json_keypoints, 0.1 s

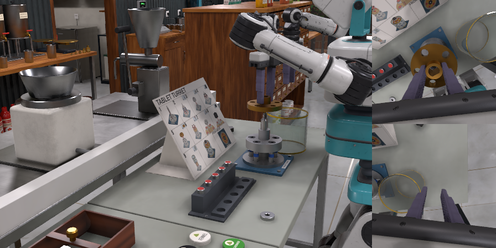R 360 -335 247, 0 0 -100, -26 -97 0, 35. L 361 -7 242, 0 1 -100, -37 -93 -1, 40. Base. Camera -76 1468 614, 43 -85 -29, -89 -45 -2
{"right": {"points": [360.1, -335.3, 367.1, 367.2, -308.3, 247.2, 353.0, -361.6, 247.0]}, "left": {"points": [361.2, -7.5, 361.6, 350.0, -34.3, 241.4, 372.0, 21.2, 241.8]}, "base": [0.0, 0.0, 0.000]}

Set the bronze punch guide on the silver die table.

{"right": {"points": [359.4, -335.3, 367.4, 366.6, -308.3, 247.5, 352.4, -361.6, 247.3]}, "left": {"points": [360.1, -7.0, 363.5, 356.2, -15.3, 243.4, 363.6, 3.3, 243.5]}, "base": [0.1, 0.0, 0.000]}
